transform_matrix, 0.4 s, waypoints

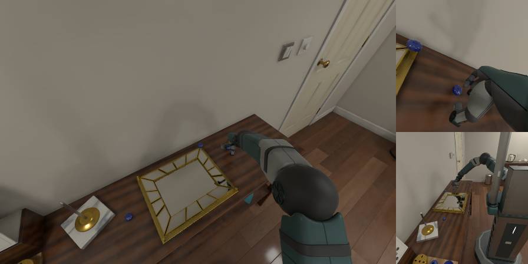R 422 603 831, 0 1 -100, 54 84 1, 26, tips 16 19 107, 16 75 108, 6 44 74. Base. Head 57 46. Camera -16 241 1514, 38 59 -72, 84 -54 0
matrix: -0.844 0.537 0.000 0.422 0.537 0.844 0.006 0.603 0.003 0.005 -1.000 0.831; gripper: 0.026; thumb: 0.016 0.019 0.107; index: 0.016 0.075 0.108; middle: 0.006 0.044 0.074
base: 0.000 0.000 0.000
head: 1.000 0.798

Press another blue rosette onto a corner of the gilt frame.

matrix: -0.717 0.697 0.003 0.535 0.697 0.717 -0.001 0.507 -0.003 0.001 -1.000 0.832; thumb: 0.016 0.018 0.107; index: 0.017 0.075 0.107
head: 0.999 0.798
